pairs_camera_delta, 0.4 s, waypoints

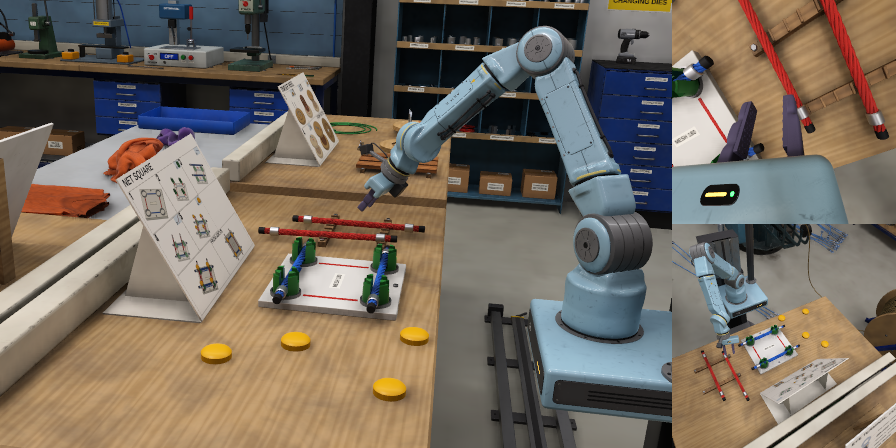R 80 -52 1778, -55 68 49, 45 -25 86, 32. Camera 616, 4 -95 -31

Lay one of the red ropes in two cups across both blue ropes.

position x=+43 y=-7 z=+77 rotation rx=+1.2 ry=-16.7 rz=-4.9
